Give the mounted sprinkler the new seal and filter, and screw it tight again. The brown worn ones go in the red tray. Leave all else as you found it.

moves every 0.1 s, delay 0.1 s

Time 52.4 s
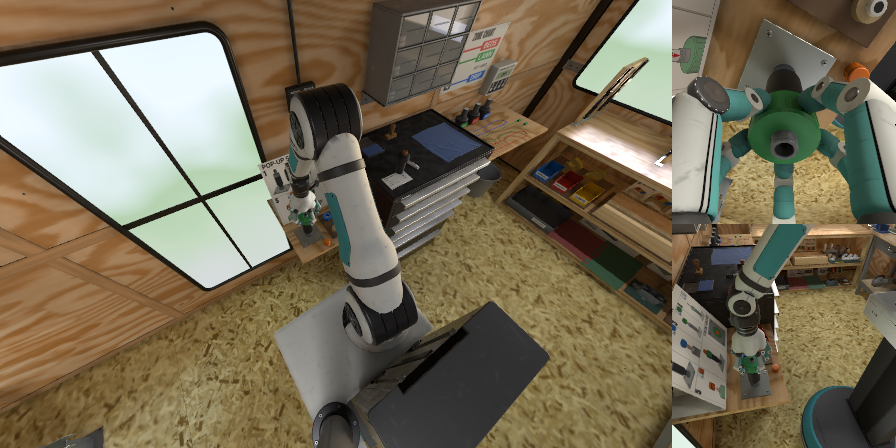C555 R467694396500600500507500400048t500469646i530490646m519527646r481526645l469491646e495552337

hold
hold
R501499499499501500500t500521490i474508486m485475485r516478486l529506485
R501499499500502500500t500508497i489503496m494490496r506491496l512502496
Rt500499500i500501500m499500500r500500501l500500501
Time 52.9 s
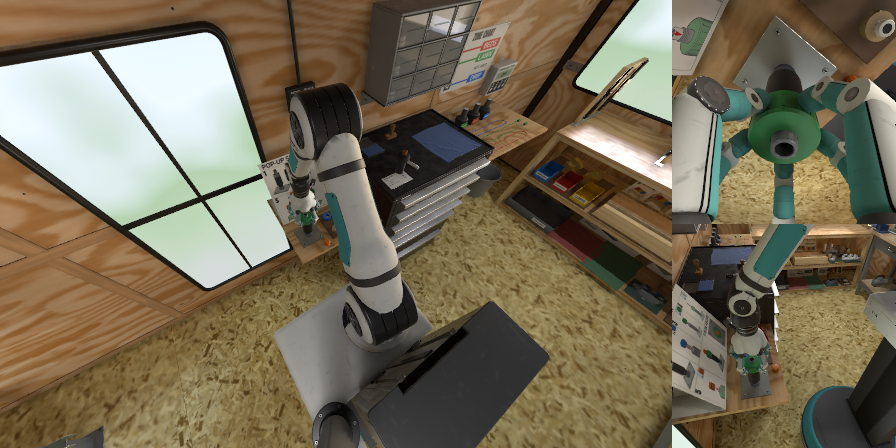C555 R467694396500600500525500403048t500469646i530490646m519527646r481526645l469491646e495552337

Ri501500500m500501500r499500500l499500500
R501499500r499500500
R501499500499502500500t500500499i500501499m500501499r499500499l500500499
R501499499500512500500t500498499i502500499m501502499r499502499l499499499
R501499499500525500500t500493500i506499500m504505500r496505500l495497500
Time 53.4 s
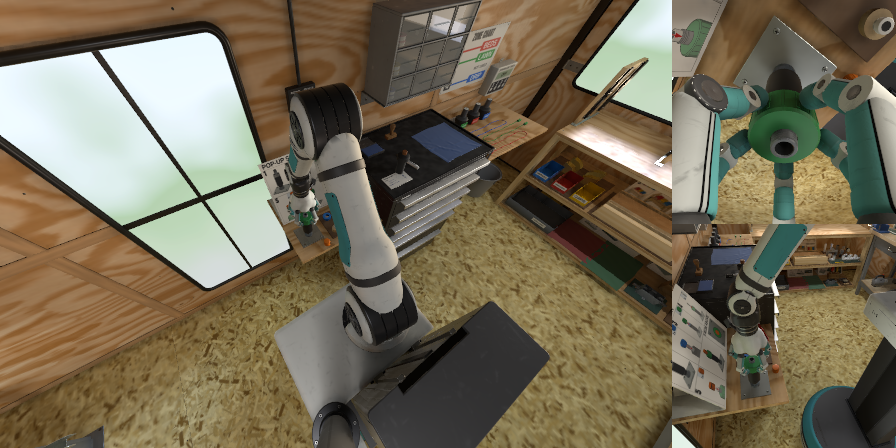C555 R467693396500600500523500403053t500466647i532489646m520529646r480528646l466490647e495552337

R501499499500537500500t500492500i508498501r496506501l494497500
R501499500500546500500t500495500m503503501r497504501l495498500
R501499500500549500500t500499500i502499500r499501500l498499500
R501499500500550500500
R501500500500550500500i499500500l501500500
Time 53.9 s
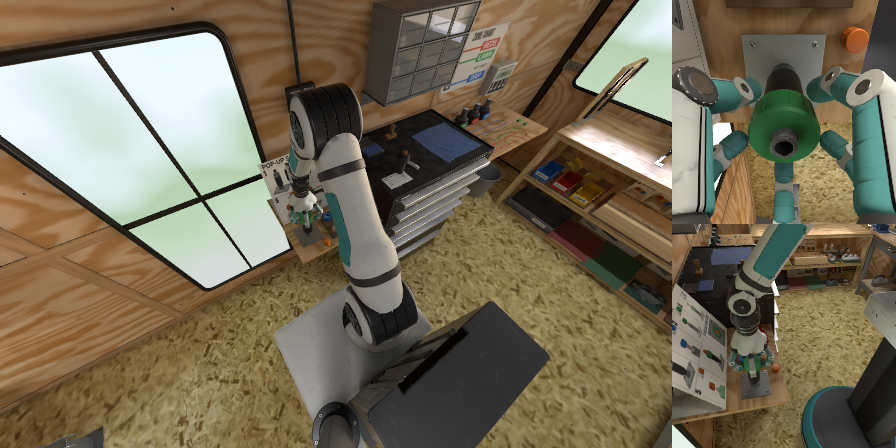C555 R467693396500600500453500412066t500459646i540487647m524533647r476533646l461488646e495552337

R501500499500550500500
R501499499500550500500
R501499500500549500500
R501499500500549500500
R501499499500550500500
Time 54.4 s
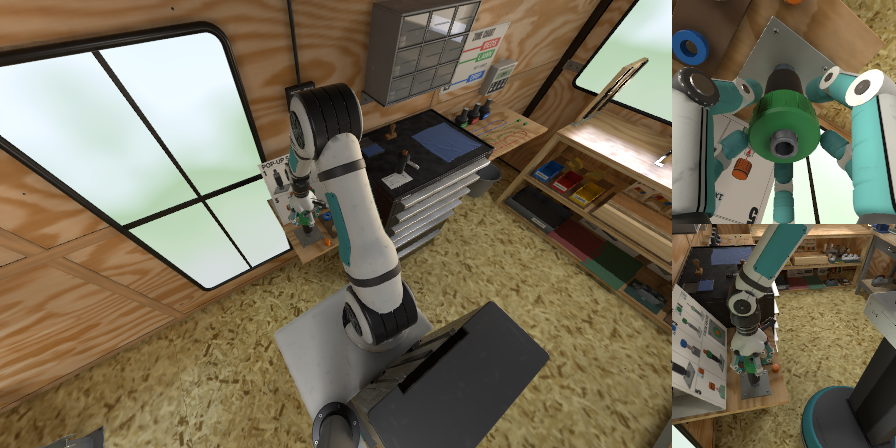C555 R467694396500600500401500487065t500460646i539487647m524533647r476532646l462488646e495552337

R501499499500550500500
R501499500500550500500
R501499500500550500500
R501499499500550500500
R501499499500549500500
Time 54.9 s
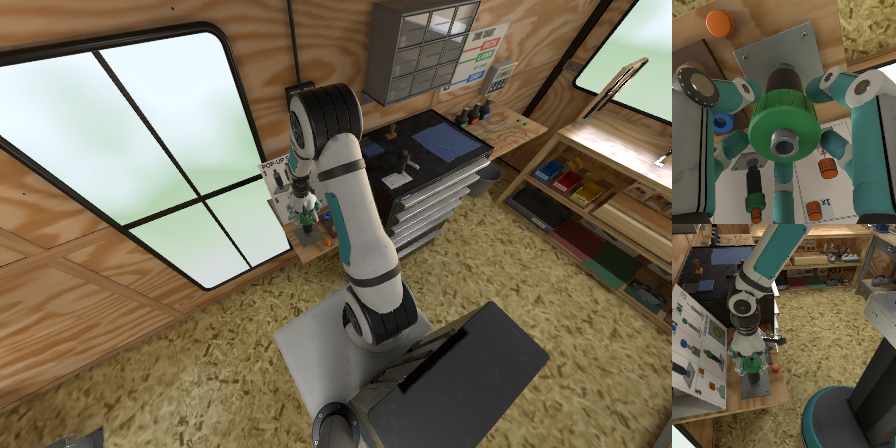C555 R467694396500600500433500574065t500460646i539487647m524533647r476532646l462488646e495552337

R501499499500549500500
R501499500500550500500
R501499500500550500500
R501499500500550500500
R501500499500550500500
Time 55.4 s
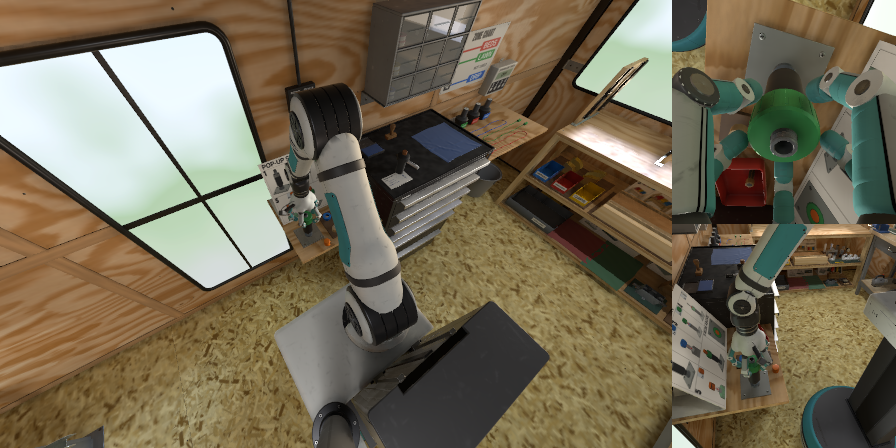C555 R467693396500600500521500598065t500460646i539487647m524533647r476532646l462488646e495552337

R501500499500550500500
R501499499500549500500
R501499500501549500500
R501499500501549500500
R501499499500543500500
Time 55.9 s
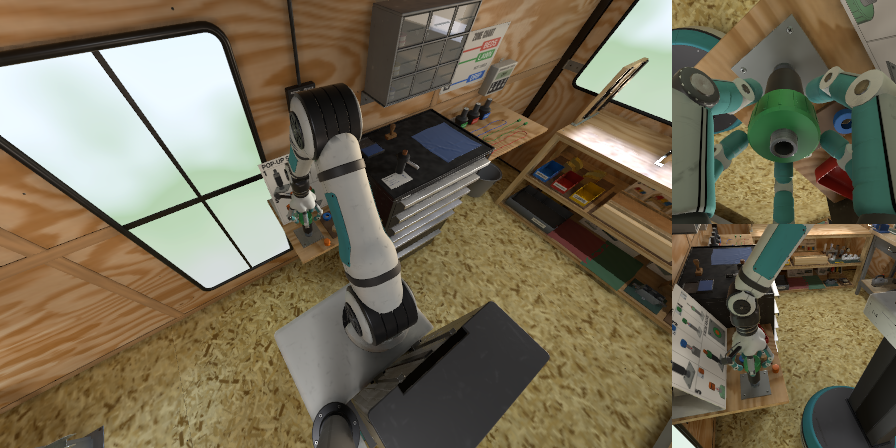C555 R467694396500600500592500540065t500460646i539487647m524533647r476532646l462488646e495552337

R501499499500534500500
R501499500500519500500
hold
hold
Rt500501500i499501500m499499500l501500500
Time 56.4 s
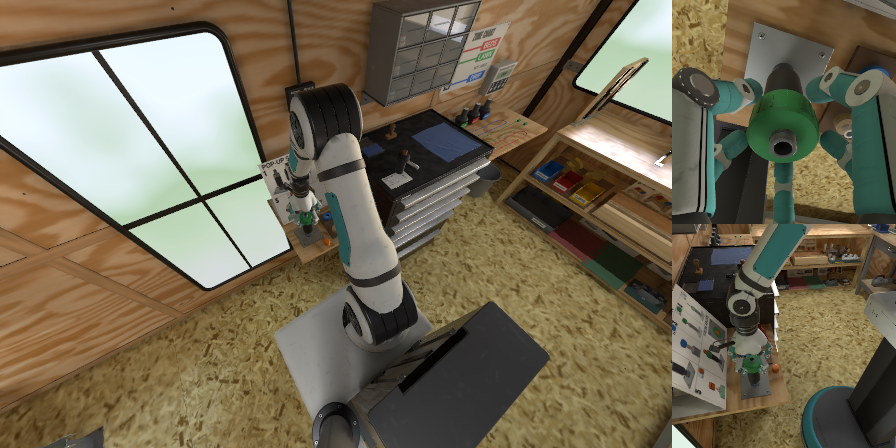C555 R467693396500600500599500490065t500460646i539487647m524533647r476532646l462488646e495552337

Rt500505500i495502500m497496500r502497500l504501500
hold
Rt500505500i495501500m497496500l504501500
Rt500505500i495501500m497496500r502497500l504501500
Rt500505500i495501500m497496500r502497500l504501500
Rt500499500i495502500m497496500l504502500
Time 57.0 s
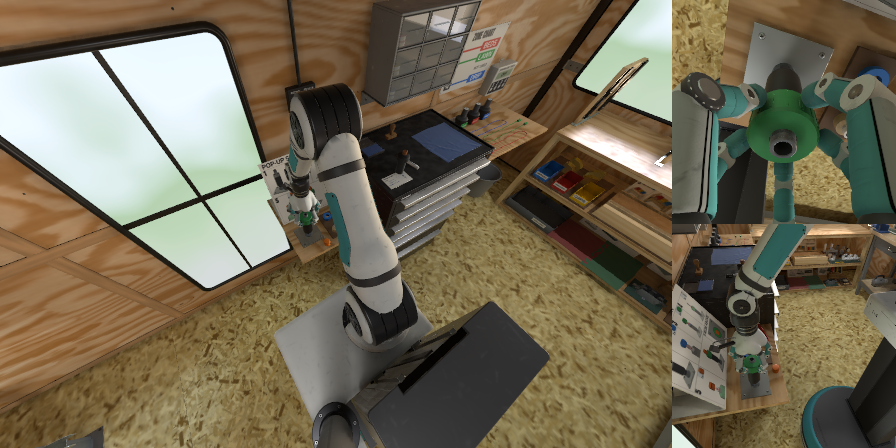C555 R467693396500600500600500490055t500465647i533489647m521529647r478529646l466489646e495552337

R501499499i500501500m500499500r501500501l499500500
Rt500511496i487504495m492489495r508490496l512504495
Rt500521491i474508486m484478486r515479488l525508487
R501500499500498500500t500528486i465511478m478471478r521472480l534511480
R501499499500487500500t500526487i466511479m479471479r520473481
R501498499500473500500i467510480m480472480l532511482
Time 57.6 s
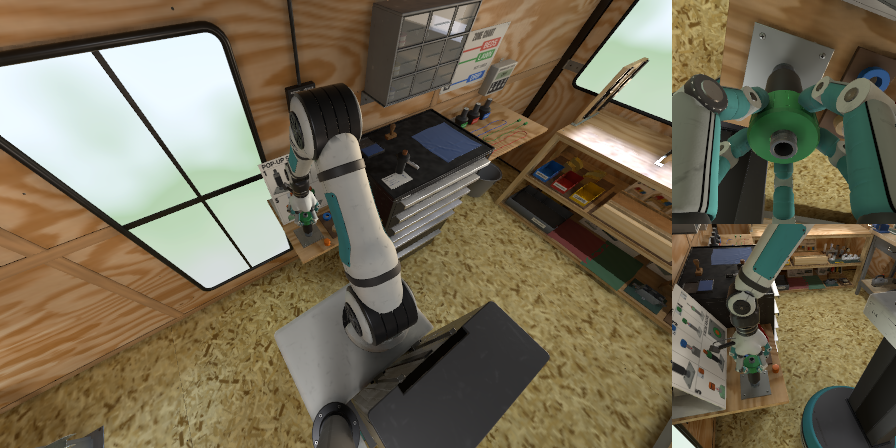C555 R467694396500600500600500492049t500468646i530491646m519526646r480526646l469490645e495552337

R501498499500460500500
R501498499500451500500
R501498500500448500500
R501498500500448500500
R501498500500447501500
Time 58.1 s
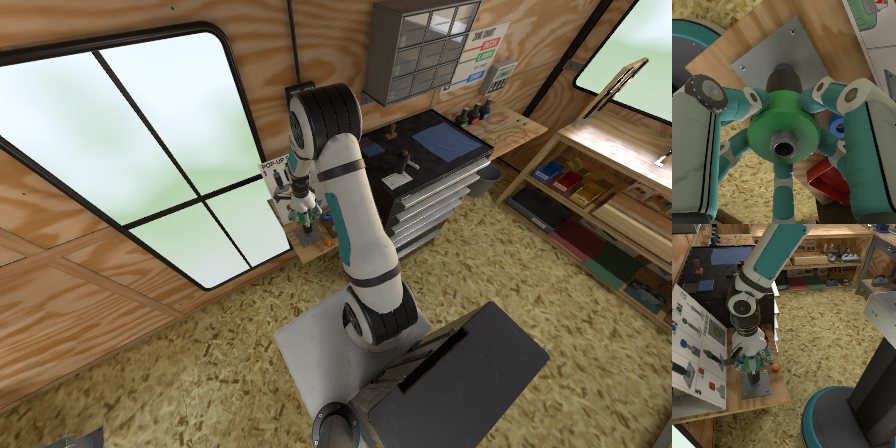C555 R467694396500600500578500563049t500468646i530491646m519526646r480526645l470490645e495552337

R501498500500447501500
R501498500500448500500r521475482l531511482
R501498500500448500500
R501498500500447500500
R501498500500447500500
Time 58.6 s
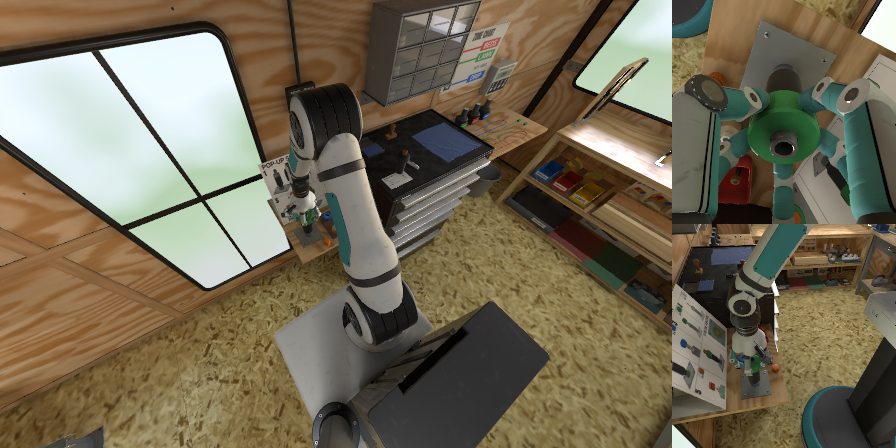C555 R467693396500600500489500599049t500468646i530491646m519526646r480526645l470490645e495552337

R501498500500448500500
R501497500500448500500
R501497500500447500500
R501497500500447500500
R501497500500448501500
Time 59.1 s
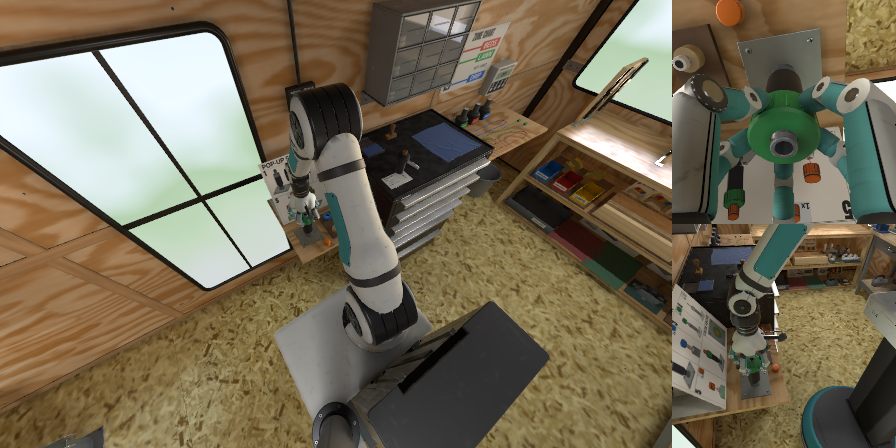C555 R467693396500600500410500544049t500468646i530491646m519526646r481526645l470490645e495552337

R501497500500448500500
R501497500500448500500
R501497500500447500500
R501497500500447500500
R501497499500448500500
